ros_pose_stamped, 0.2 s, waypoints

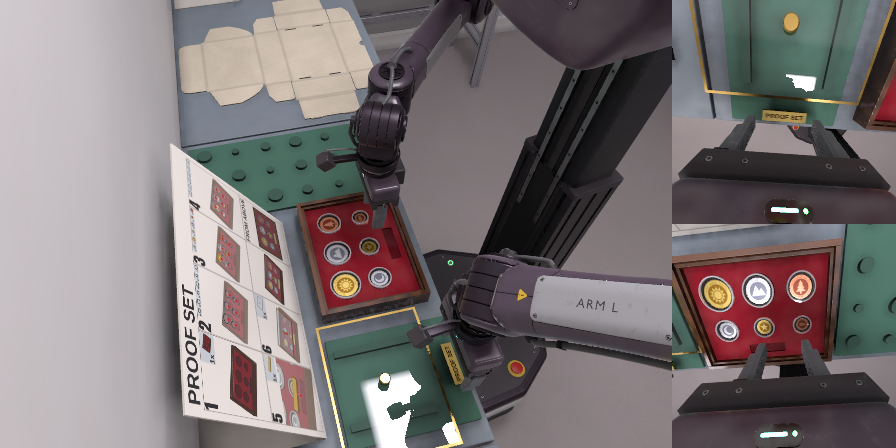R 297 -35 90, 0 0 -100, -15 -99 0, 49. L 280 257 52, 0 0 -100, -15 -99 0, 81. Base. Camera 562 462 822, -21 -55 -81, -93 37 -1
right_pose: {position: {x: 0.2971, y: -0.0350, z: 0.0899}, orientation: {x: -0.997, y: 0.075, z: 0.001, w: 0.002}}
right_gripper: {position: 0.0491}
left_pose: {position: {x: 0.2805, y: 0.2571, z: 0.0516}, orientation: {x: 0.997, y: -0.074, z: 0.000, w: 0.002}}
left_gripper: {position: 0.0810}
base: {forward: 0.0000, left: 0.0000, turn_left: 0.000}

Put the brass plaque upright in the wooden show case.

right_pose: {position: {x: 0.2828, y: -0.0863, z: 0.0896}, orientation: {x: -0.997, y: 0.075, z: 0.001, w: 0.001}}
left_pose: {position: {x: 0.2805, y: 0.2570, z: 0.0522}, orientation: {x: 0.997, y: -0.074, z: 0.001, w: 0.002}}
base: {forward: 0.0000, left: 0.0001, turn_left: 0.000}
